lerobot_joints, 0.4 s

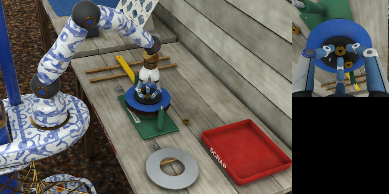R joints 25 24 27 108 -13 51 -118, 490 -26 142, 0 1 -100, -58 81 1, 31, tips 0 -24 146, 21 11 146, -20 11 146. Torso joints 495. Base. Camera -60 -1129 1063, 35 71 -61, 91 -40 6
{"j1.pos": 25.4, "j2.pos": 24.2, "j3.pos": 26.6, "j4.pos": 107.9, "j5.pos": -13.2, "j6.pos": 51.1, "j7.pos": -118.0, "grip.pos": 22, "thumb_x.pos": 0.0, "thumb_y.pos": -23.8, "thumb_z.pos": 146.3, "index_x.pos": 21.1, "index_y.pos": 11.3, "index_z.pos": 146.4, "middle_x.pos": -20.4, "middle_y.pos": 11.5, "middle_z.pos": 146.2, "t1.pos": 495.5, "forward.pos": 0.0, "left.pos": 0.0, "turn_left.pos": 0.0}

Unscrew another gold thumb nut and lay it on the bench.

{"j1.pos": 15.5, "j2.pos": 22.6, "j3.pos": 14.5, "j4.pos": 108.2, "j5.pos": -7.4, "j6.pos": 50.0, "j7.pos": -67.3, "grip.pos": 23, "thumb_x.pos": 0.0, "thumb_y.pos": -24.7, "thumb_z.pos": 146.3, "index_x.pos": 21.5, "index_y.pos": 12.1, "index_z.pos": 146.4, "middle_x.pos": -20.7, "middle_y.pos": 11.6, "middle_z.pos": 146.3, "t1.pos": 495.5, "forward.pos": -0.1, "left.pos": 0.1, "turn_left.pos": 0.0}
